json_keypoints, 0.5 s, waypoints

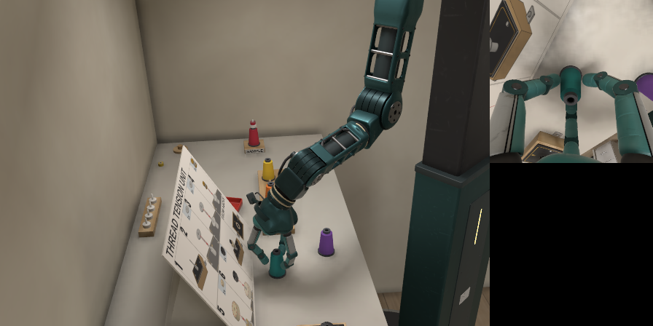R 109 374 46, 0 0 -100, -59 -81 0, 37, tips 0 -27 152, 24 14 152, -23 13 152. Base. Camera -592 1023 822, 68 -55 -48, -66 -75 -6
{"arm": {"points": [108.7, 374.7, 166.4, 125.4, 397.5, 46.3, 91.8, 351.0, 46.5], "thumb": [0.0, -26.8, 152.3], "index": [23.6, 13.6, 152.3], "middle": [-23.3, 13.4, 152.0]}, "base": [0.0, 0.0, 0.000]}

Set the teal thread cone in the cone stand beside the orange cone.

{"arm": {"points": [108.6, 374.2, 165.1, 122.8, 393.8, 45.1, 94.2, 354.3, 45.1], "thumb": [0.0, -21.8, 152.3], "index": [19.6, 11.6, 152.3], "middle": [-20.3, 11.4, 152.0]}}
